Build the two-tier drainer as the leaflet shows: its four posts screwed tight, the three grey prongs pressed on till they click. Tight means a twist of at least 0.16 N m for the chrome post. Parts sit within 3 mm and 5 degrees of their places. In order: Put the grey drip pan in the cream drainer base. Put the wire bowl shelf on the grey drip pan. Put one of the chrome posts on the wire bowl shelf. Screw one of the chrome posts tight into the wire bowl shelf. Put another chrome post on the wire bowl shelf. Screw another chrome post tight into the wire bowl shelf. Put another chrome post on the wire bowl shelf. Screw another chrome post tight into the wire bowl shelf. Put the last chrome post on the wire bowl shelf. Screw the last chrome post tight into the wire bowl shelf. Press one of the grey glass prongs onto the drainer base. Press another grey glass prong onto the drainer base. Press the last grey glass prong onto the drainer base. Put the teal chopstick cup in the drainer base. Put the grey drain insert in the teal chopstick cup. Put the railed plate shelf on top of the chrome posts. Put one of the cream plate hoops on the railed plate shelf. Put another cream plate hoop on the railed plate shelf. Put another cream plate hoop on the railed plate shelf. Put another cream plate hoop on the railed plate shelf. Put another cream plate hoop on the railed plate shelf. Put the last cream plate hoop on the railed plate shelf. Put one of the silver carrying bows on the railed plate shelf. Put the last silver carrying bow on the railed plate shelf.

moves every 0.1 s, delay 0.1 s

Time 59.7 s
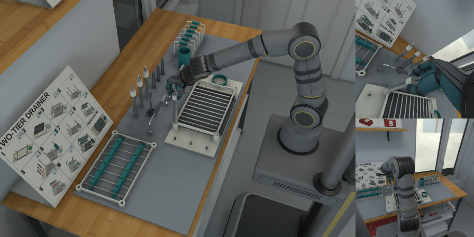C548 R497737492501600499431502572017t512525604i520554605m505555605e589660468

R501500501502573500500
R501500501502573500500
R501500501501571500500t502512496i499493498m500493498
R502500500501563500500t500504499i500498499m500498499
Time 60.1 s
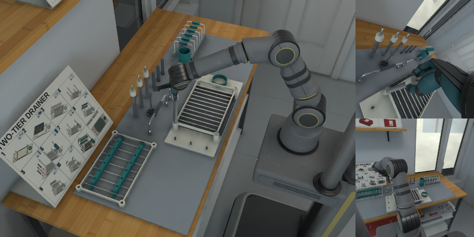C548 R497737492500600499507501600017t512525604i520553605m505554605e575666469

R502500500501552500500t500499500i500501500m500501500
R502500500501534499500i500502500m500502500
R501500500500517499500t500499500i500502500m500502500
R501500500500495499500t500498500i500502500m500503500
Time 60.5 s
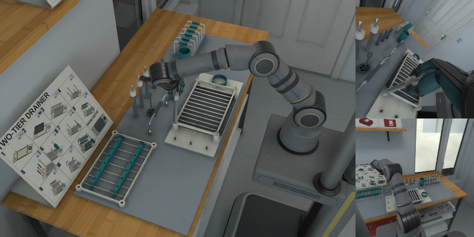C548 R497737492500600501556500583021t512522604i520556605m505556605e563676469

R500500501500475500500t500495500i500505500m500504500e517484502
R500500501500455500500
R500499501500440500500m500502500
R501499500500429500500
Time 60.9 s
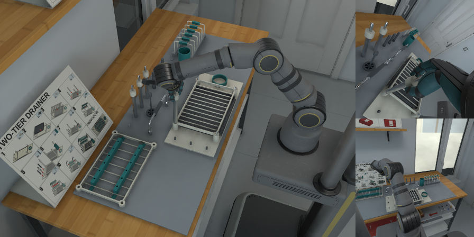C548 R497737492500600500534500594029t512518604i520560605m505560605e565673469

R501499499500424500500m500501500
R502499499500423500500
R501499499500424500500
R501499500500430500500
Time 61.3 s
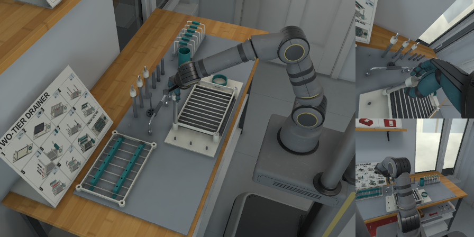C548 R497737492501600500458501591031t512517604i520561605m505561605e581663469

R501499501500437501500
R500498502500445501500
R499498503501451502500
R498498503500454502500
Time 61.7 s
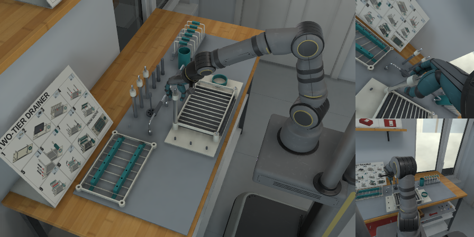C548 R498738492502600500411502546031t512517604i520561605m505561605e592659469

R498499503500453501500e504505530
R498499502499447501500
R498498502499439501500
R498496501498431501500
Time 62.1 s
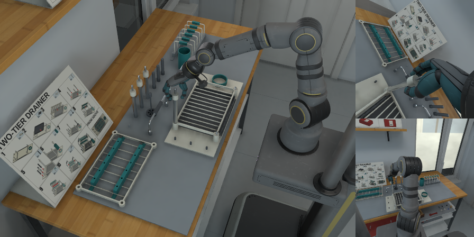C548 R497738492502600502400502497031t512517604i520561605m505561605e593660476

R499495501498426502500
R499496501497423501500
R500498502498424501500t501503500i500498500m500498500
R500500503498432500500t501505500i500496500m500495500
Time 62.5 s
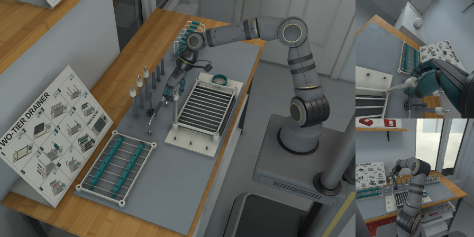C548 R497737492500600502429502429031t512517604i520561605m505561605e589669495

R501502503499443499500
R501502502499462499500t500504500i500496500m500495500
R501501501499478499500t500499500i500496500m500495500
Ri500496500m500495500
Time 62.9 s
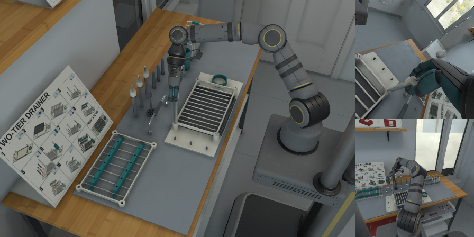C548 R497737492499600501479501402021t513522604i520556605m505555605e577683503

Ri500496500m500501500
Ri500496500
Rt500503500i500499500m500498500
Rt501510498i499497499m500493498
Rt501515496i499494498m500491497
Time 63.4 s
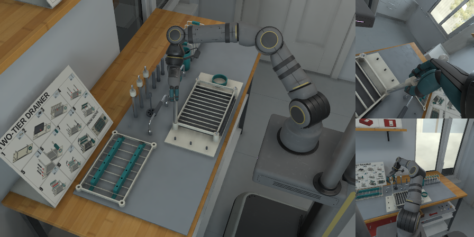C548 R497737492500600500484500401021t513520604i520553606m505555605e575685504

R500500501500502500500t501513497m500493497
R500500501500513500500t501513497i499493498m499492497
R500500501500528500500
R501499500500546500500t501513496m499491497
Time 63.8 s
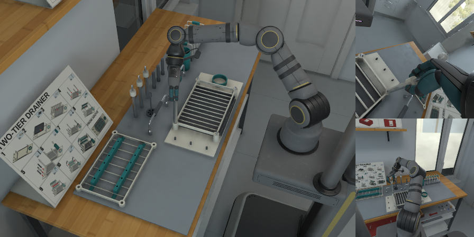C548 R497737492500600500479500402017t513523604i520552605m505553605e575685504

R500500500500561500500t501515495i499492497
R501500501500570500500t501517494m500490496
R501500501500575500500t501518494i498492497
R501500501500576500500
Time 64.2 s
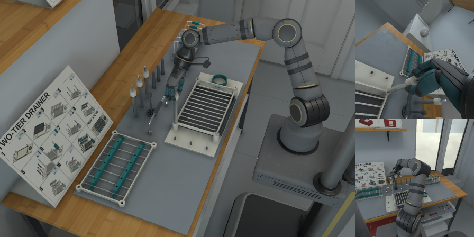C548 R497737492501600501427501432017t513523604i520551605m505552605e586673499

R501501501500574501500
R502500502500566501500
R502500502500558502500
R501499501500550502500
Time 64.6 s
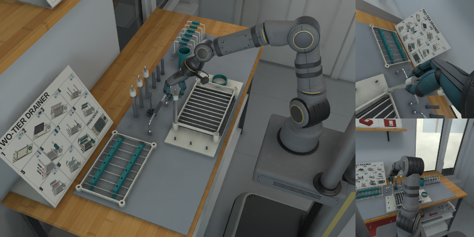C548 R497737492502600500400502500017t512524604i520552605m505553605e592661479

R501499500500547501500
R501499500501547501500
R501499501501551500500
R501499501501559500500t502516495i499490497m499488495
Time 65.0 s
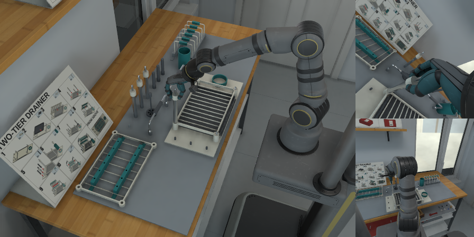C548 R497737492501600499412501548017t513524604i520553605m505554606e592659470

R501499501502567500500
R501499501502573500500
R501499501503577500500e448524503
R501499501503578500500
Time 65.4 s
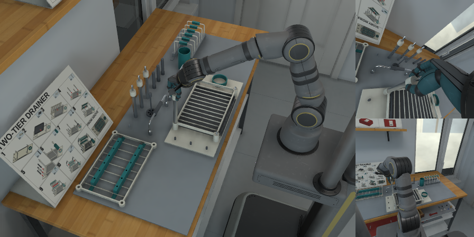C548 R497737492500600498461502592016t514524604i521553605m504553605e585661468

R501499500502577500500t500513497i499493498m500492497
R501499500502568500500t500505499i500498499m500497499
R501500499501557499500t500501500i500501500m500501500
R501500499501538499500t501500499i500502500m500502500
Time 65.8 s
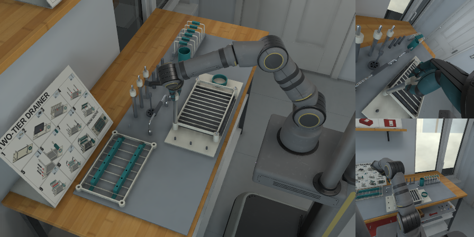C548 R497737493499600500529501596017t513523604i521552605m504553605e568671469

R501500499500519499500t501499499i500503500m500502499
R501500500500496500500t501498500i500503500m500502500
R501500500500476500500t500495500i500506500m500506500
R501499501500455500500i499505500
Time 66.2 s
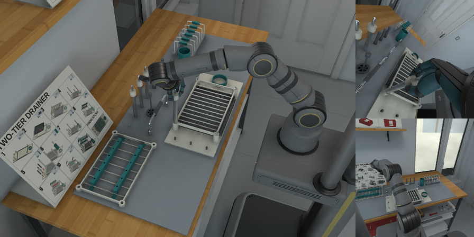C548 R497737492500600500554500584023t514521604i521556605m504556605e562677469

R501499501500439500500t499498500m501504500
R501499501500429500500m501501500
R501499500500425500500
R501499499500423500500
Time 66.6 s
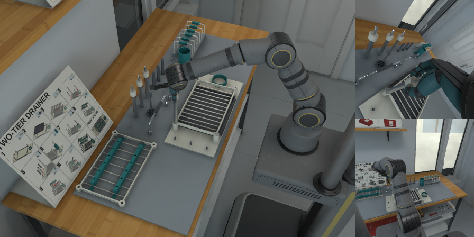C548 R497737493500600500497500600031t513518604i520561605m505561605e573668468

R501499499500424500500
R501499500501429500500
R501499500501437501500
R500498501501445501500
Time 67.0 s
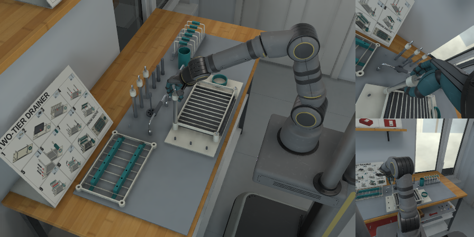C548 R497738492502600500428501569030t513518604i520561605m505561605e588660468

R499498502500451501500
R499498503500454501500e507501521
R498499503499453501500
R498499503499447501500
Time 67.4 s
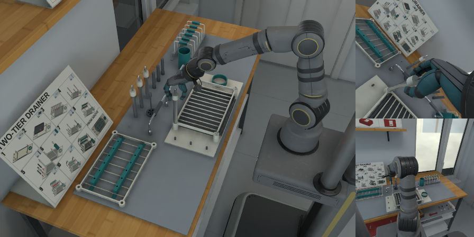C548 R498738492502600501403502524030t513518604i520561605m505561605e593659470

R498498502498439501500
R498496501498431502500
R498495501497426502500
R499496501497423502500
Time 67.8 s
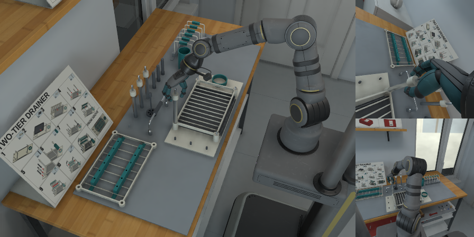C548 R497738492502600502407503463030t513518604i520561605m505561605e592663484

R500498502498424501500t500502500i500498500m500497499
R500500502498432500500t500504500i500496500m500495499
R501501503499443499500i500496500m500495500
R501501502499462499500t500504500i500496500m500496500
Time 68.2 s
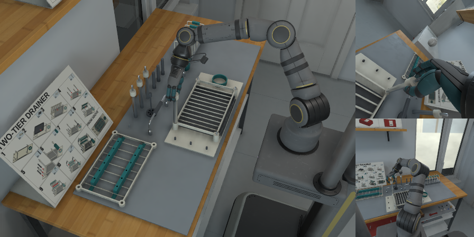C548 R497737492499600501459501409025t513520604i520558605m505557605e583677501

R501501501499478499500t500498500i500496500m500496500
Ri500496500m500495500
Ri500496500m500501500
Ri500495500
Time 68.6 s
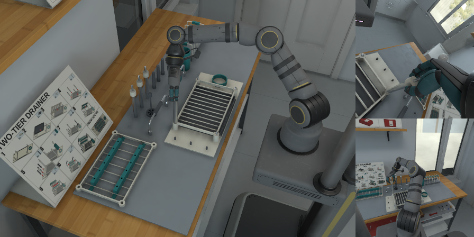C548 R497737492500600500483500401022t513520604i520554605m505554605e575684503

Ri500499500m500499500
Rt500507499i499497499m500495499
Rt501515497i499494498m500492498
Rt501519495i499491497m499490496
